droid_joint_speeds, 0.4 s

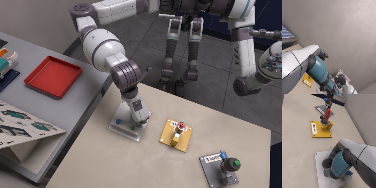R joints 129 56 -85 98 89 -78 9, 772 -284 36, -25 -17 -95, 80 52 -30, 25, tips 21 27 153, 22 90 155, 8 54 93. L joints 80 16 9 133 66 -85 86, 629 113 362, 8 -100 -5, -99 -8 -6, 119, tips 21 13 152, 30 -130 154, 6 -130 154. Torso joints 267. Camera 1098 -239 744, -52 -5 -85, -12 99 2

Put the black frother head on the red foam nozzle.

[0.00, 0.00, 0.00, 0.00, 0.00, 0.00, 0.00, 0.94, 0.002, 0.046, -0.008, 0.005, -0.040, -0.008, 0.000, 0.001, -0.013, 0.00, 0.00, 0.00, 0.00, 0.00, 0.00, 0.00, 0.00, 0.000, 0.000, 0.000, 0.000, 0.000, 0.000, 0.000, 0.000, 0.000, 0.000]
